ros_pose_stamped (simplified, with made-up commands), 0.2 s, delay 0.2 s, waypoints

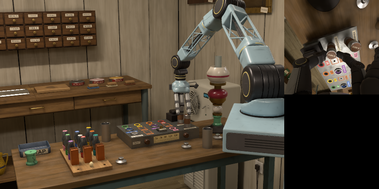R 513 -624 138, 0 2 -100, -35 94 2, 26, tips 0 -26 174, 30 126 155, 0 23 177, -30 126 156. Base. Camera 44 1346 669, 33 -92 -21, -94 -33 -3
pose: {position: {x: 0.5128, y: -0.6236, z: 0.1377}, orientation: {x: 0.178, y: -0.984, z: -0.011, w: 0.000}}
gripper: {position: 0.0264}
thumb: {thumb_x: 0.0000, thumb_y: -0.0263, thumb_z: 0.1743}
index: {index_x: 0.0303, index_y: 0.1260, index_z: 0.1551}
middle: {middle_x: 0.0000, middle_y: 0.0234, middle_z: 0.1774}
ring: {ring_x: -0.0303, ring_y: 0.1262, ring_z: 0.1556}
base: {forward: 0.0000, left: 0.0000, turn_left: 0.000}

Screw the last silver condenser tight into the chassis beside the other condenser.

pose: {position: {x: 0.5147, y: -0.6234, z: 0.1357}, orientation: {x: -0.233, y: -0.973, z: -0.004, w: -0.005}}
gripper: {position: 0.0124}
thumb: {thumb_x: 0.0000, thumb_y: 0.0134, thumb_z: 0.1526}
index: {index_x: 0.0303, index_y: 0.1261, index_z: 0.1550}
middle: {middle_x: 0.0000, middle_y: -0.0371, middle_z: 0.1345}
ring: {ring_x: -0.0303, ring_y: 0.1265, ring_z: 0.1556}
